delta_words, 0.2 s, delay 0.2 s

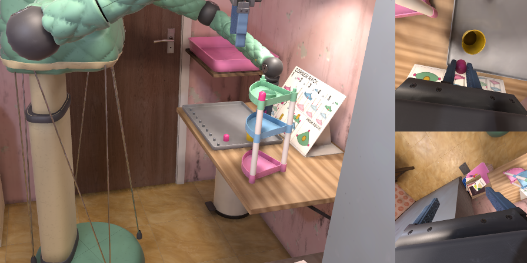R 104 249 1073, 0 100 0, -3 0 100, 110. L 342 778 1897, 0 100 0, -30 0 96, 24. Base. Camera 1712, 2 42 91, 100 -5 0

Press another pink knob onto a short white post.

R right 1 L left 3 up 93 near 38 tipaway 0 close 24 B500500500
